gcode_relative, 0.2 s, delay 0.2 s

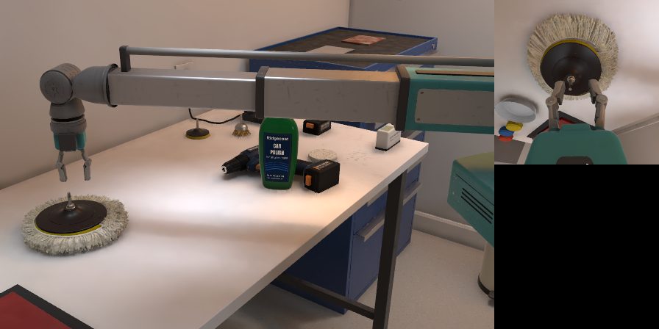R 330 925 912, 0 0 -100, 0 -100 0, 36. Camera -761 726 1388, 91 -13 -39, -14 -99 0

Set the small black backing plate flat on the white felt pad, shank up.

G91 G1 X40.6 Y-21.9 Z0.1 A0.0 B0.0 C0.0 S36.0
